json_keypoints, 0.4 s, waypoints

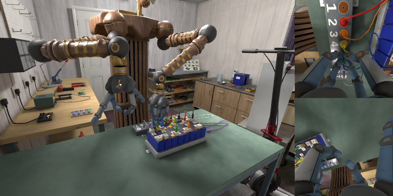R 501 -467 248, 0 0 -100, -98 -19 0, 24, tips 0 -22 163, 145 0 159, 0 22 163, -146 0 157. L 416 -145 77, 0 0 -100, 86 51 0, 7, tips 0 13 179, 15 -1 180, 1 -13 180, -12 1 180. Base. Camera 1030 -773 529, -71 62 -33, 65 76 1
{"right": {"points": [501.2, -466.7, 368.4, 522.3, -462.2, 248.3, 479.3, -470.8, 248.5], "thumb": [0.0, -21.8, 163.3], "index": [144.5, 0.1, 159.0], "middle": [-0.1, 21.7, 163.2], "ring": [-145.5, -0.3, 157.2]}, "left": {"points": [416.1, -144.7, 197.4, 427.4, -137.8, 77.4, 404.5, -151.4, 77.4], "thumb": [0.0, 13.3, 178.7], "index": [14.5, -0.9, 179.8], "middle": [1.3, -12.9, 179.8], "ring": [-11.9, 0.5, 179.7]}, "base": [0.0, 0.0, 0.000]}

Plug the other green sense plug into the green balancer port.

{"right": {"points": [501.2, -466.5, 368.1, 522.2, -462.0, 248.0, 479.2, -470.6, 248.2], "thumb": [0.0, -22.5, 163.4], "index": [146.3, 0.1, 157.2], "middle": [-0.1, 21.7, 163.5], "ring": [-145.6, -0.4, 157.1]}, "left": {"points": [416.1, -145.0, 193.8, 424.8, -139.7, 73.8, 407.6, -149.9, 73.7], "thumb": [0.0, -4.6, 167.7], "index": [-14.5, 0.1, 160.8], "middle": [0.3, 16.1, 160.8], "ring": [16.1, -0.4, 160.7]}, "base": [0.1, 0.0, 0.000]}
